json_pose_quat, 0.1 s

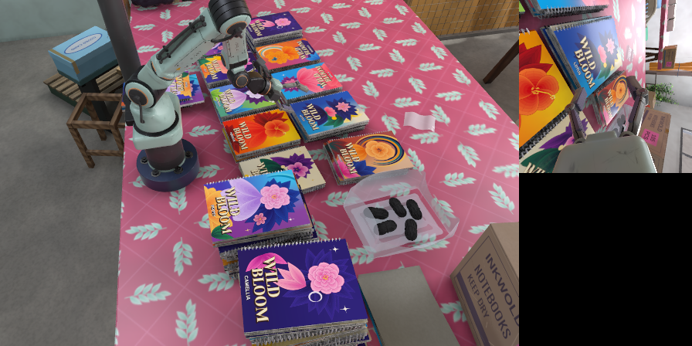R 382 63 140, 81 11 -58, 57 7 81, 63. Camera 127 -778 847, 11 64 -76, 98 -19 -2
{"arm": {"position": [0.382, 0.063, 0.140], "rotation": [0.301, 0.585, 0.669, 0.346], "gripper": 0.063}}

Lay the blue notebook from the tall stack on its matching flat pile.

{"arm": {"position": [0.382, 0.063, 0.190], "rotation": [0.300, 0.585, 0.669, 0.346], "gripper": 0.092}}
